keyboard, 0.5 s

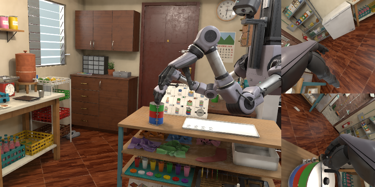R 148 390 1840, -23 97 13, -51 -1 -86, 18, tips 13 30 124, 22 63 125, 5 63 125, -12 42 56, -28 39 51. L 144 143 972, 0 100 0, 100 0 1, 96, tips 15 12 123, 26 -105 124, 5 -106 125, -16 -106 122, -40 -102 103. Base. Camera 1357, 1 18 98, 100 -4 0

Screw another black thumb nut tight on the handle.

R> a1 f1 e9 x15 thumb 0 -1 0 index 0 1 0 middle 0 2 1
